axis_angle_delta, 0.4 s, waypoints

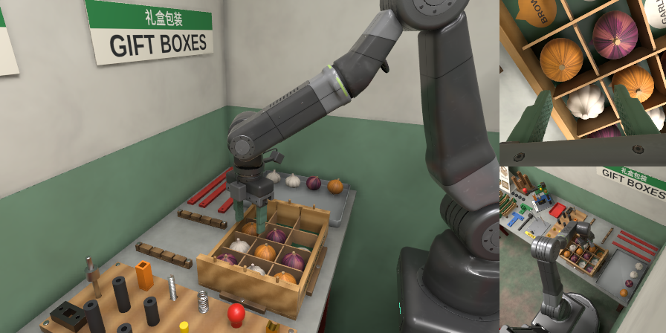R 526 71 87, -1 0 -100, -92 39 1, 62. Base. Camera 291 637 499, 35 -85 -40, -92 -38 0

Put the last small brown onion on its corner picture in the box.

position: -5.5 -13.8 1.4; rotation: -0.33 0.51 -0.80 3.3
base: 0.0 0.0 0.0
